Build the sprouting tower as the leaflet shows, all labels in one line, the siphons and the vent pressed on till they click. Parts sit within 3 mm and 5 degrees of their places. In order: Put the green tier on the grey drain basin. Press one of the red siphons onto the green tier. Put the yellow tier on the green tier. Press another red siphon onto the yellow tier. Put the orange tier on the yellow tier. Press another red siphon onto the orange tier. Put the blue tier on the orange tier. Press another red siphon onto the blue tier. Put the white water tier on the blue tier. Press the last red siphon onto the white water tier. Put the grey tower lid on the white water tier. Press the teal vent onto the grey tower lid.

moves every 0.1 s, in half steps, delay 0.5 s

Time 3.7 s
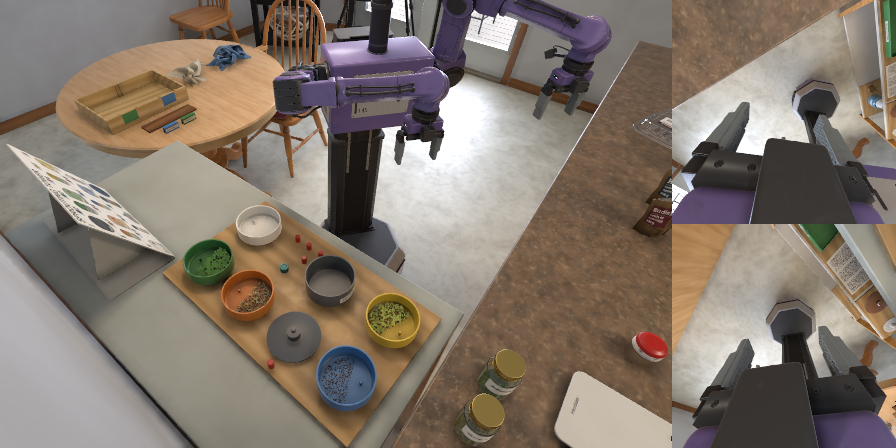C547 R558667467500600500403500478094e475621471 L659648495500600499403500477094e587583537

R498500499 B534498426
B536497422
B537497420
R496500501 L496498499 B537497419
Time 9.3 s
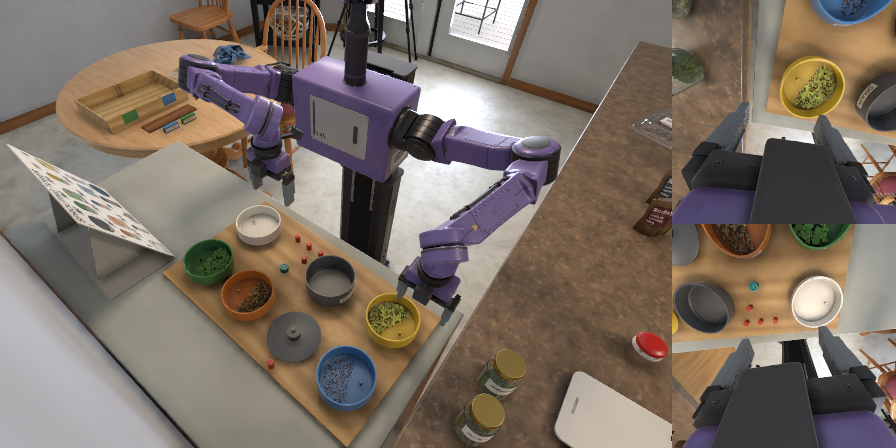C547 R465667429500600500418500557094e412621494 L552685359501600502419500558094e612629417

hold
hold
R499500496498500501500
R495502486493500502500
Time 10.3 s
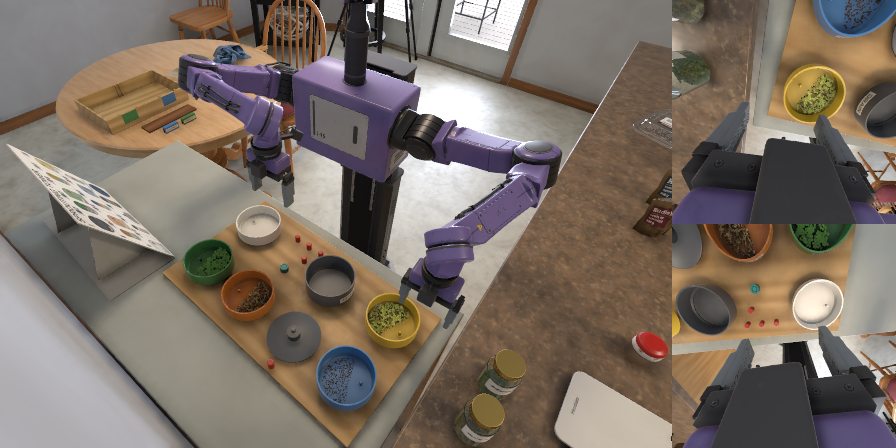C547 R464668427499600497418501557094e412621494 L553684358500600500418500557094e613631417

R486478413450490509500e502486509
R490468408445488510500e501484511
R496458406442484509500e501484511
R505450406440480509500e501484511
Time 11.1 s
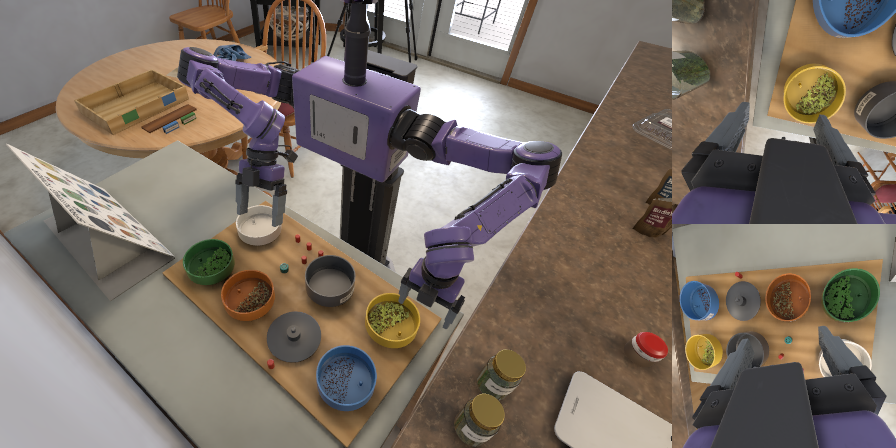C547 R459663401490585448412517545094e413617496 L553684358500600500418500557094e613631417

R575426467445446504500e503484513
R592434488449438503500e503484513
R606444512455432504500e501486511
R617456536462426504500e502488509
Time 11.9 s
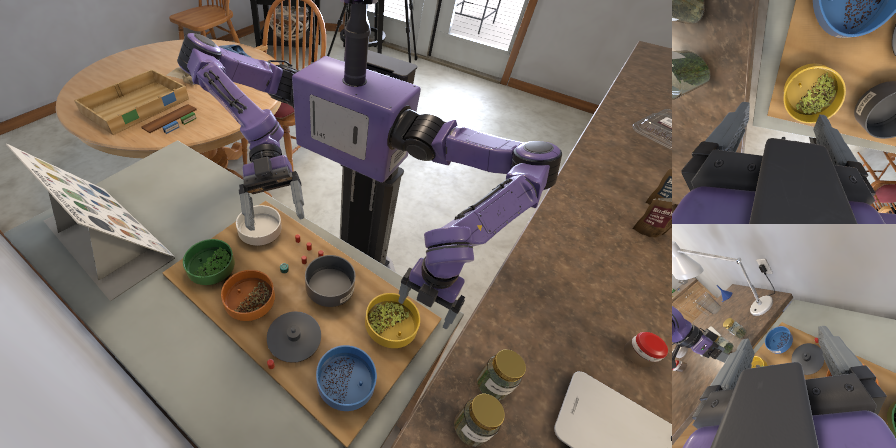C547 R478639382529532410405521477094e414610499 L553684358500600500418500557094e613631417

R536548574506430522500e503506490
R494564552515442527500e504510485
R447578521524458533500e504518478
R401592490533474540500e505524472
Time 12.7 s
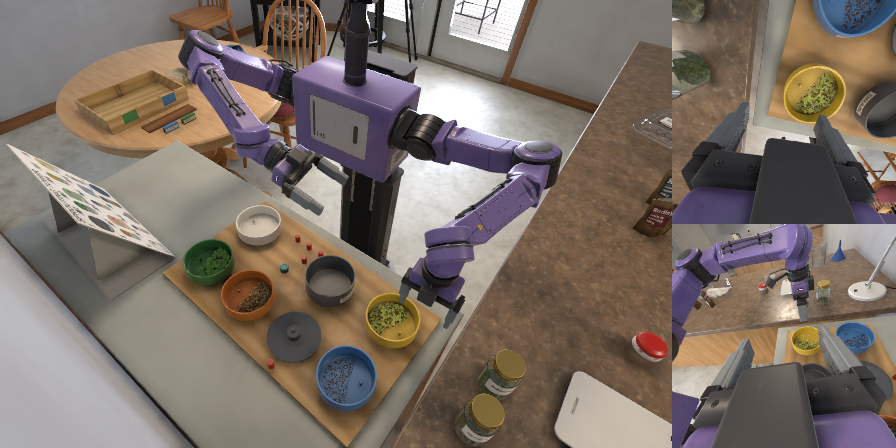C547 R501646403584538461455507411094e416610498 L553684358500600500418500557094e613631417

R294590479544536560500e509530473
R301576494540540559500e509526475
R310560505537540556500e508526479
R326544515532540550500e505522483
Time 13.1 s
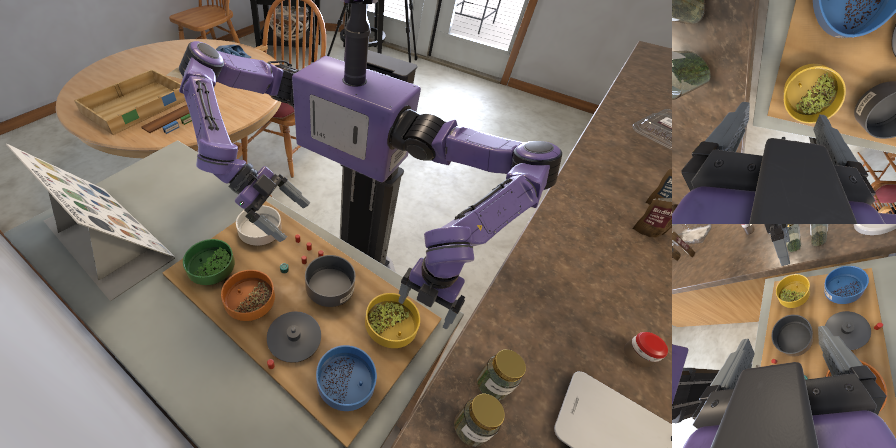C547 R468667397564573476449516416094e416616492 L553684358500600500418500557094e613631417

R347532521529538545500e507522483
R370522523524534540500e508518488
R394512523520528534500e505514489
R418506519514522526500e504508493
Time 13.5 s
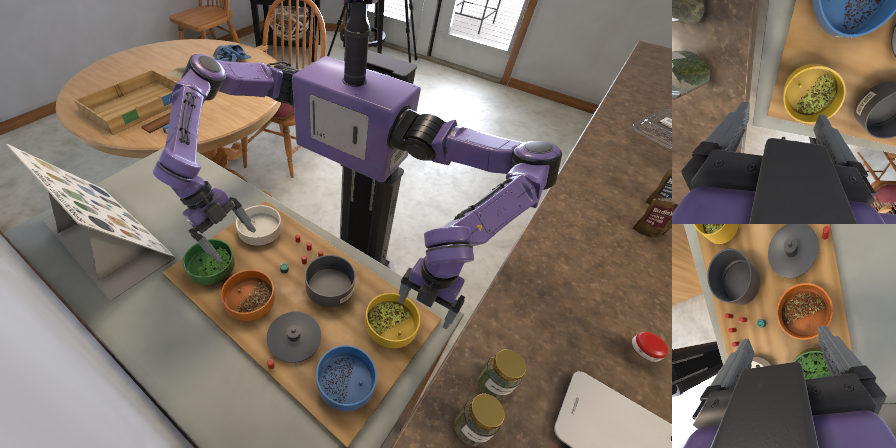C547 R437679396534593485428515432094e417621488 L553684358500600500418500557094e613631417

R444502514509514519500e503506495
R469502508505508512500
hold
hold
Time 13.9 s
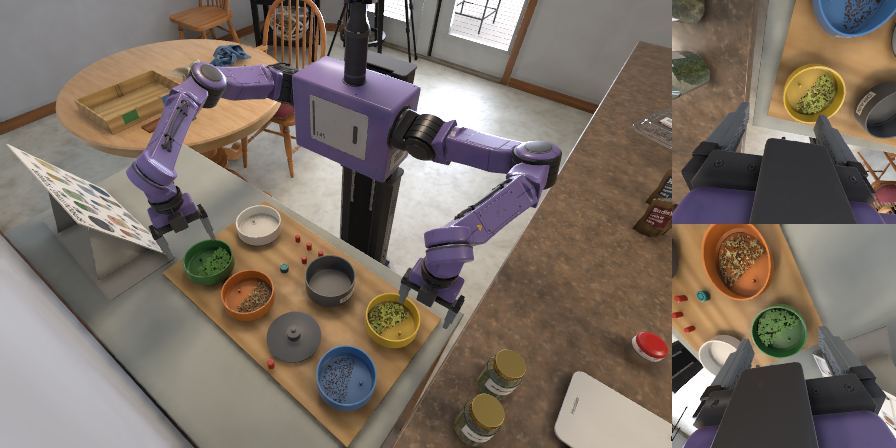C547 R412684400509600496413506451094e418625486 L553684358500600500418500557094e613631417

hold
R499514502500500500460
R499530502501500498460
R499556502501500498460
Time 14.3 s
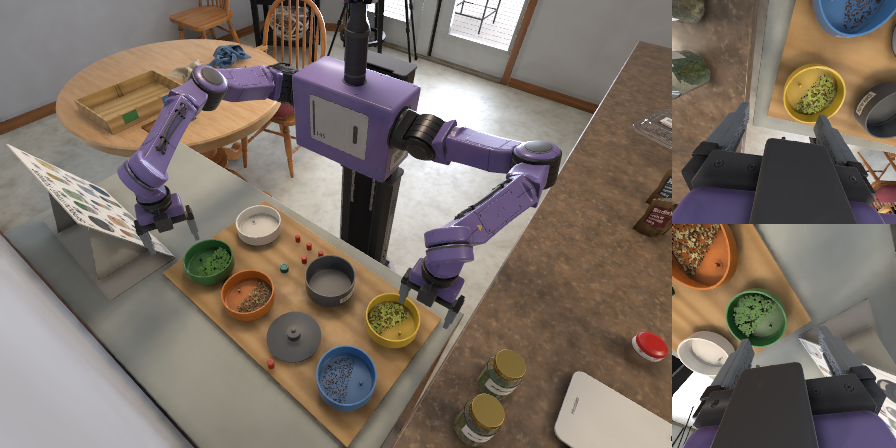C547 R405684402500600500410500457094e418626485 L553684358500600500418500557094e613631417

R500572500500500500465
R500584500500500500500
R500584500
R500572500
R500558500
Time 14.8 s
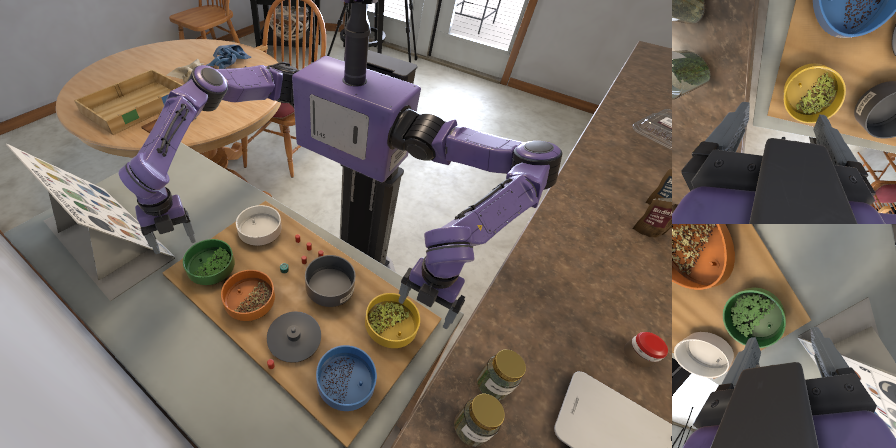C547 R405688402500600500410500457049e418627485 L553684358500600500418500557094e613631417

R500544500e496524499
R500532500e496520499
hold
hold
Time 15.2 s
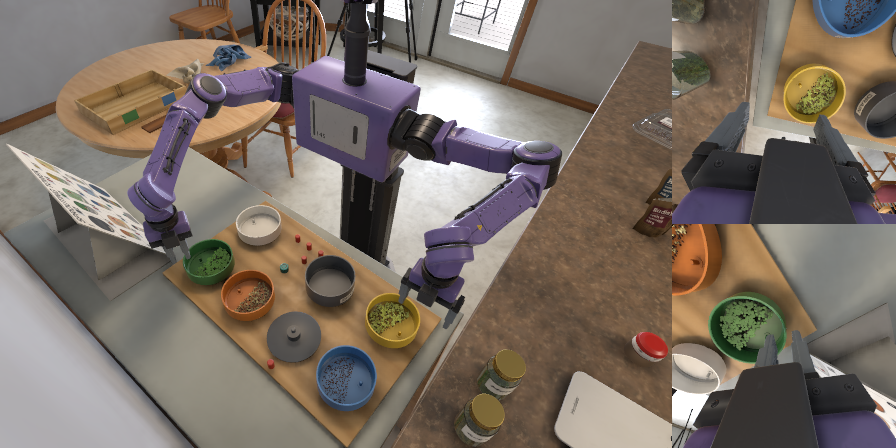C547 R405702402500600501410501457023e417633484 L553684358500600500418500557094e613631417

R500500500
hold
hold
R500500500500500500476 L500500500500500500460
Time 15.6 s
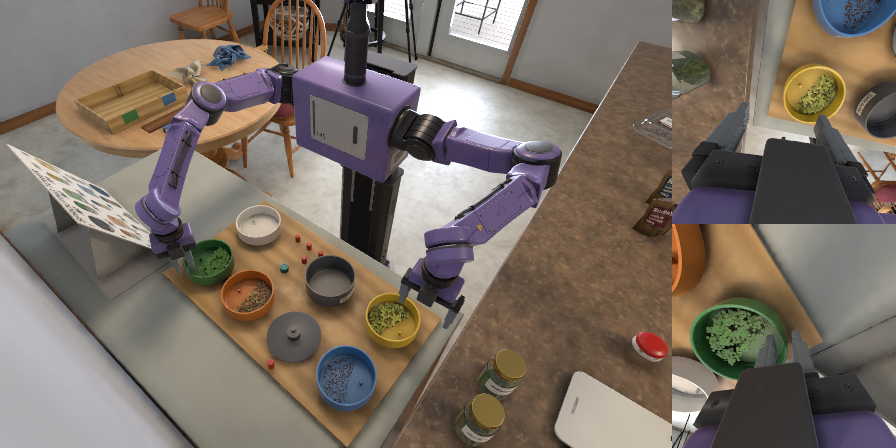C547 R405710402500600500410501457023e416637483 L553684358500600500418500557094e613631417

L500500500500500500460
L500500500500500500460
L500500500500500500465
hold
hold
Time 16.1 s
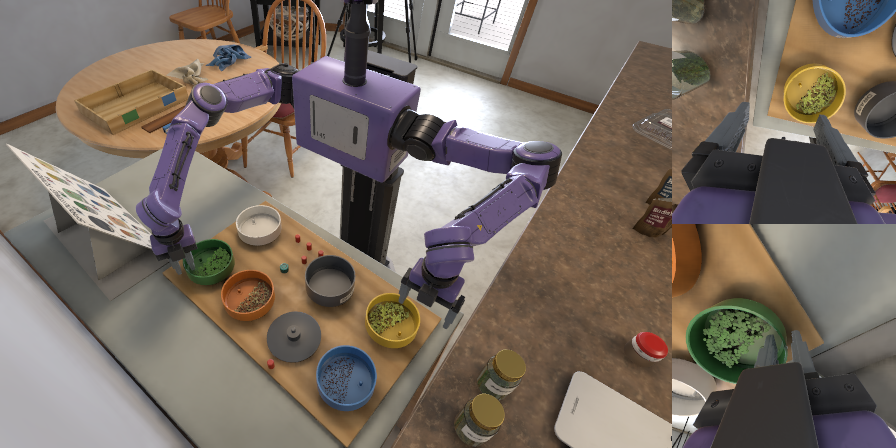C547 R405710402500600500410500457004e416637483 L553684358500600500418500557074e613631417

Re495506503
Re488520505
Re485526508
Re485532508
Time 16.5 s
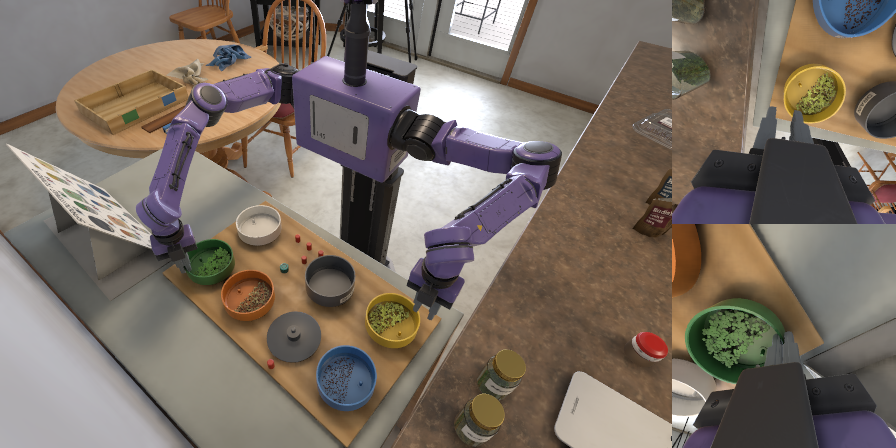C547 R405710402500600500410500457004e416637483 L553684358500600500418500557023e612631417

Re488532507
Re490534508
R500486500 L500508500
R501468502500502500500 L500522500
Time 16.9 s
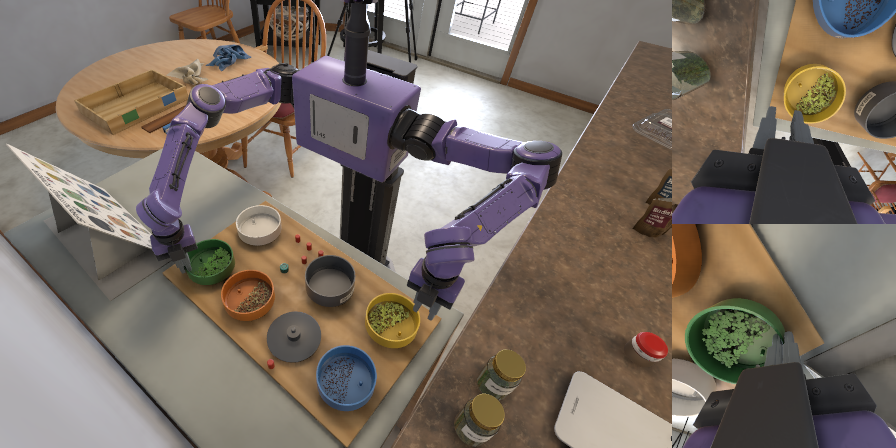C547 R405710402500600500410500457004e415639484 L553684358500600500418500557023e613631417

R511444505500512500500e493474511 L501542502
R524426511500526500500e490462514 L501556502
R543422516500544500500e490454516 L501560502498500499500
R561430519501558498500 L502558501
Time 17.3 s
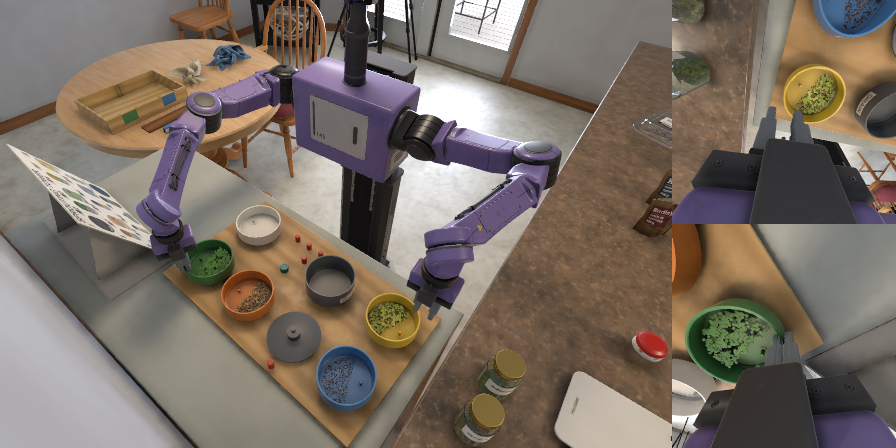C547 R405710402500600500410500457004e413645485 L553685358500600500418500557023e612631417

R579446523502566499500 L500542500
R591458525502570499500 L500528500
R601470525502570499500 L499516502500500500500
R608478523501572498500e517452505
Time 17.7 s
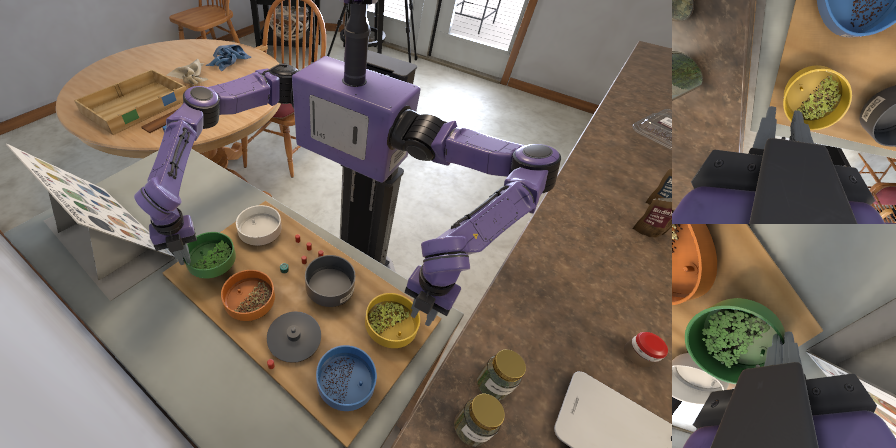C547 R410697404499600499403499475004e411638488 L553695358500600500418500557023e613633417

R614484523501572498500 L500504500
R619490520501572498500
R623494519501570498500 L500500500
R626498516501570498500e553458481
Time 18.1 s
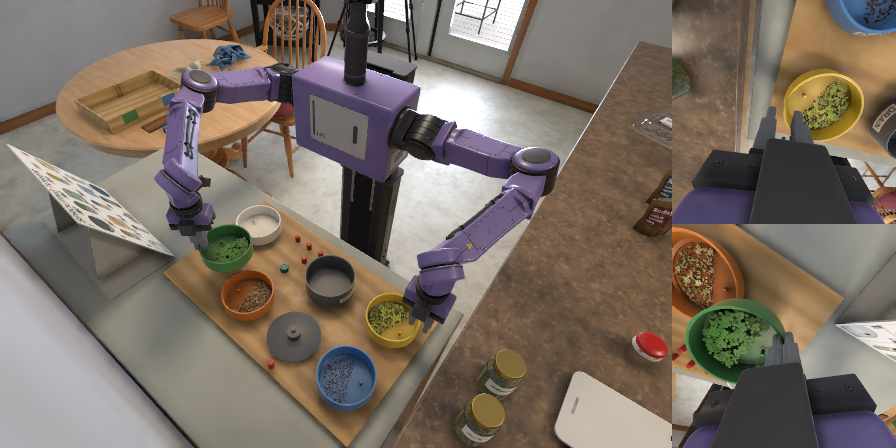C547 R424690407499600500401499512004e412628490 L553700358500600500418500557023e613635416

R627500514501570498500e560464477
R628504510501570498500e569468473
R626506507500568500500e578470471
R623508504498564499500
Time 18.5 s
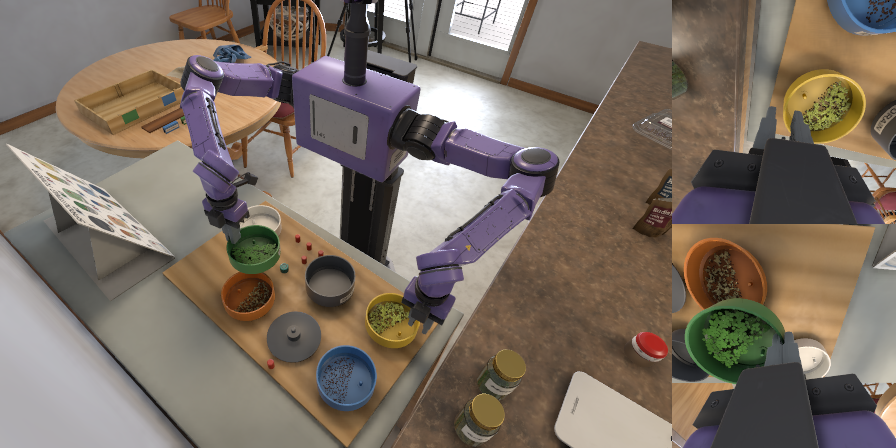C547 R445688410500600500416500554004e418619489 L553701358500600500418500557023e613635416

R610508501499556498500
R592508498499546498500
R563506498499532498500
R538504498498520499500
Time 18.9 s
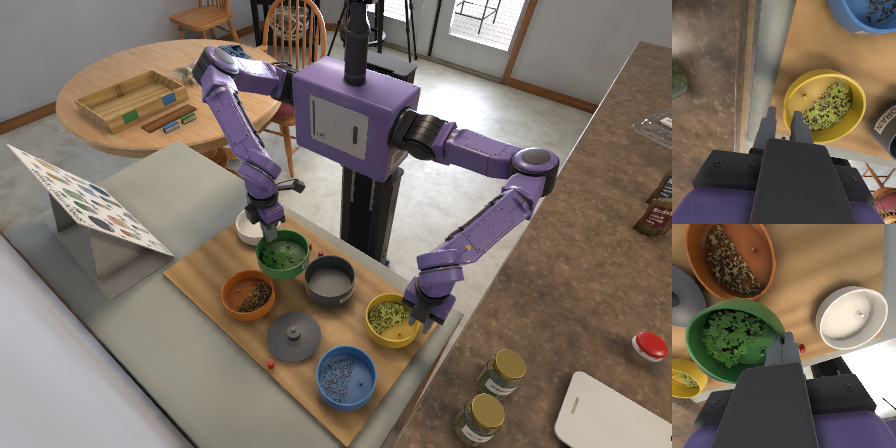C547 R468689412499600501447499585004e431612484 L553700358500600500418500557023e613635416

R521502499498512499500
R513500499
hold
hold
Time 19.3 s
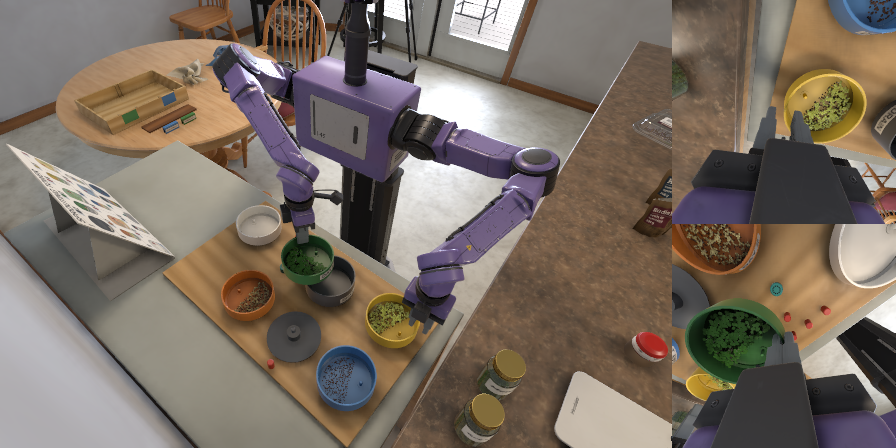C547 R486691412500600500475500597004e444610479 L553701358500600500418500557023e613635416

hold
hold
R513500497
R528502495e515512490
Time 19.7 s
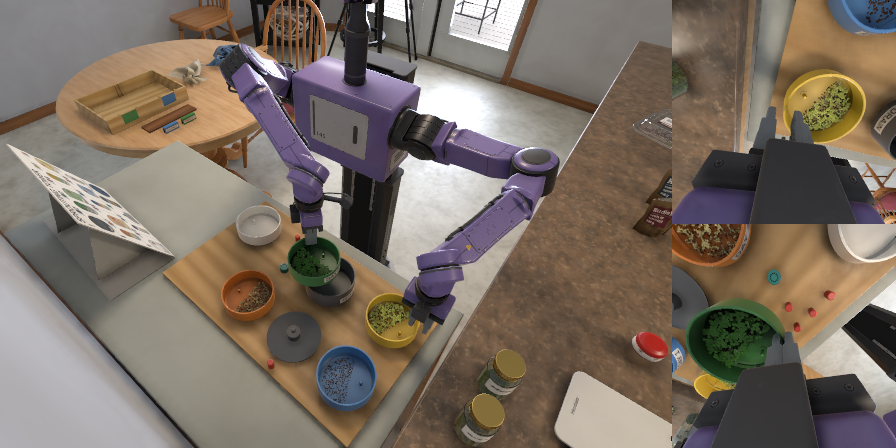C547 R489691411500600500481500598004e447609479 L553700358500600500418500557023e613635416

R546508492
R553512489
R542518491
R526522495498502499500
R509522498
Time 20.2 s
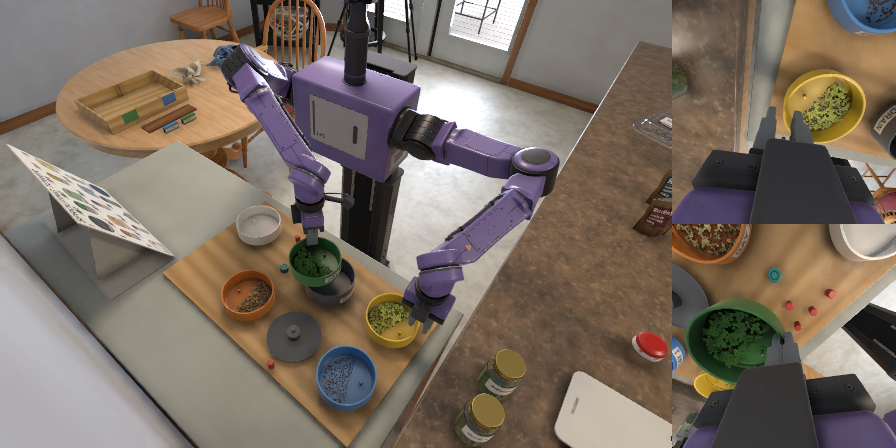C547 R491691411500600500480500598004e448610478 L553700358500600500418500557023e613635416

R502520501
R499516502
R500514500
R500510500
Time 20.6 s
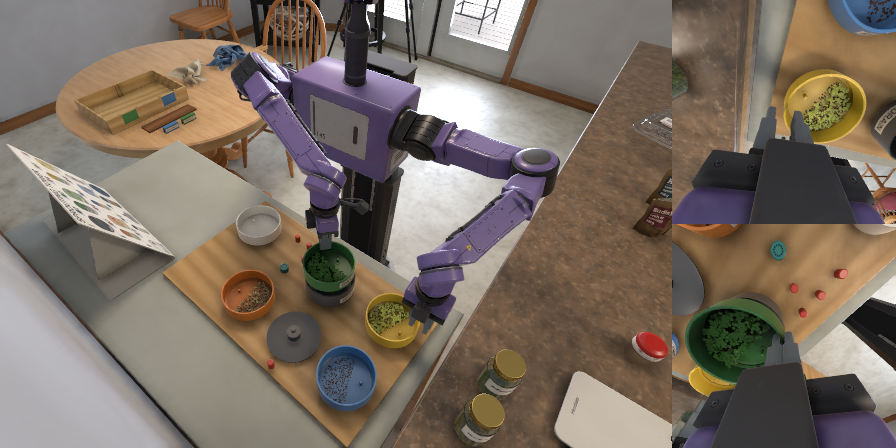C547 R499694409500600500481500598004e454613475 L553701358500600500418500557023e613635416

hold
hold
hold
hold
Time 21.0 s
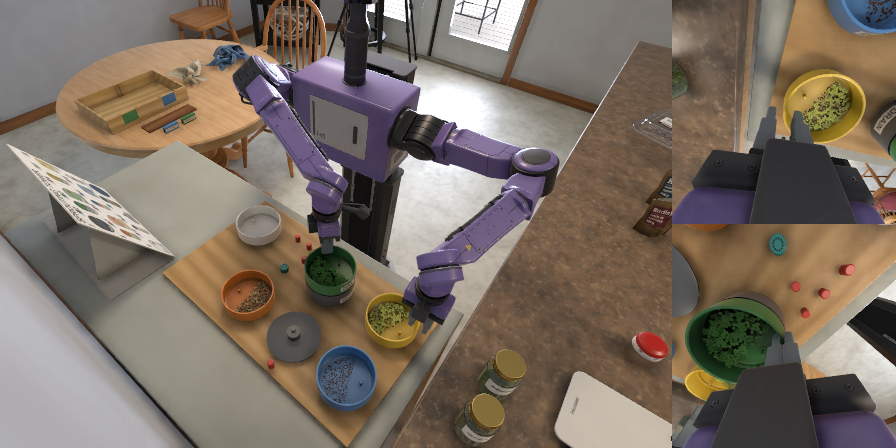C547 R499698409500600500481500598004e454614475 L553700358500600500418500557023e613635416

R500500500500500500522
hold
hold
hold
R500496500
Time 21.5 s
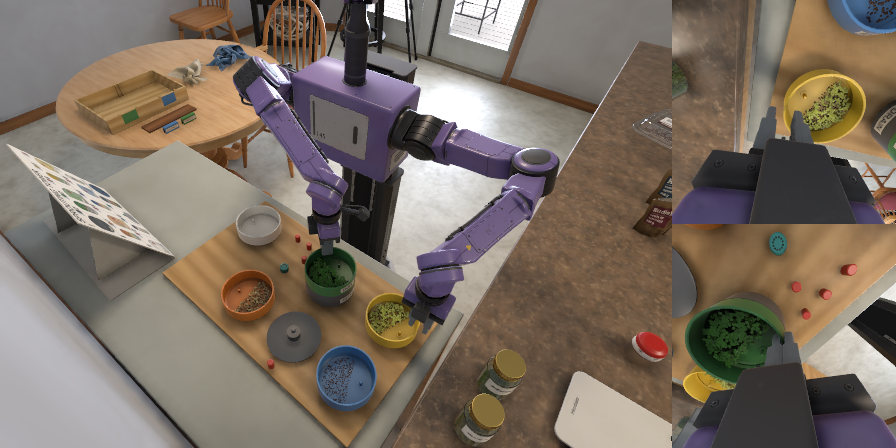C547 R499698409500600500481500598004e454615474 L553700358500600500418500557023e613635416

R500484500
R499470502
R494456507500498500500e487482511
R490452516500494500500
R475468532502490501500
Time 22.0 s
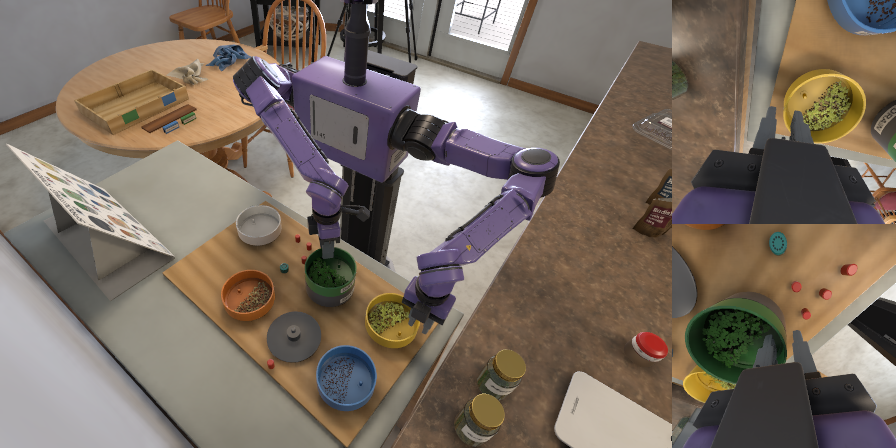C547 R499698409500600500481500598026e454615474 L553700358500600500418500557023e613635416

R462494550502484501500
R450526563502478501500e436480530
R446550568500474500500e431492527
R455562558501476498500e442506515
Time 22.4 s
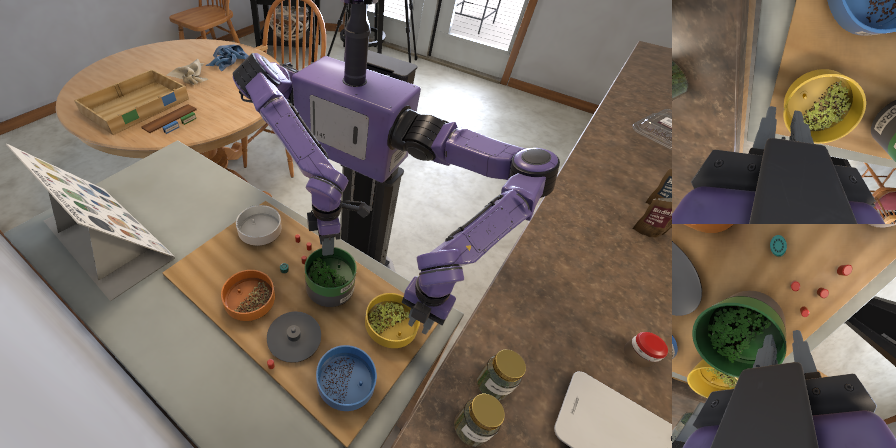C547 R499693409500600499481501598026e453611476 L553701358500600500418500557023e613635416

R468562543501480498500e461512506
R483550524502486501500e480516497
R492534512501490502500
R499520504
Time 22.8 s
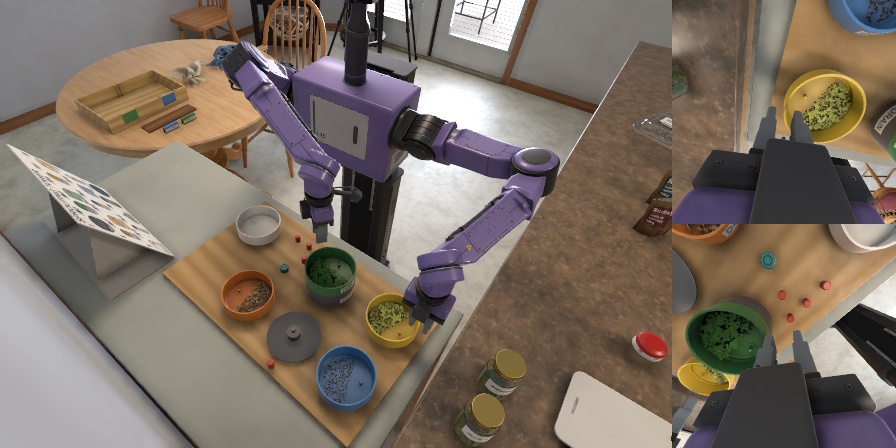C547 R492693418500600500470500595026e443607481 L553701358500600500418500557023e613635416

R499512502500496500500
R498506501
hold
hold
